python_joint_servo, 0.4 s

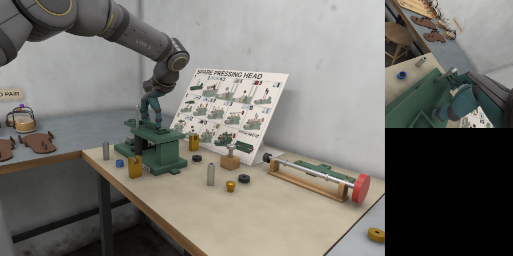R joints -29 47 -17 62 53 64 -96, 555 277 940, 12 0 -99, -3 100 0, 57, tips 17 9 105, 19 75 106, 3 82 105. Torso joints 512. Base. Camera 164 -355 1117, 63 73 -25, 76 -65 3
arm.servo_j([-0.505, 0.816, -0.302, 1.085, 0.916, 1.117, -1.674])
arm.gripper.move(0.057)
arm.move_thumb(0.017, 0.009, 0.105)
arm.move_index(0.019, 0.075, 0.106)
arm.move_middle(0.003, 0.082, 0.105)
torso.move(0.512)
base.move(0.000, 0.000, 0.000)

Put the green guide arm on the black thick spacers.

arm.servo_j([-0.505, 0.818, -0.297, 1.095, 0.919, 1.106, -1.682])
arm.gripper.move(0.044)
arm.move_thumb(0.017, 0.008, 0.105)
arm.move_index(0.019, 0.076, 0.106)
